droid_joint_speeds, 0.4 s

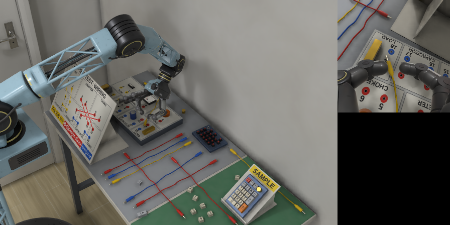R joints 17 67 28 78 -28 88 -93, 658 -33 80, -69 -11 -71, -32 94 16, 19, tips 0 -22 158, 30 125 157, 0 20 160, -30 125 157. Torso joints 580. Base. Camera -204 -1207 1358, 49 58 -65, 76 -64 1

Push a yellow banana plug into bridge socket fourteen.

[-0.01, 0.06, -0.02, -0.02, 0.00, -0.04, 0.01, 0.88, 0.000, 0.000, 0.000, 0.000, 0.000, 0.000, 0.000, 0.000, 0.000, 0.000, 0.000, 0.000, 0.000, 0.000, 0.000, 0.000]
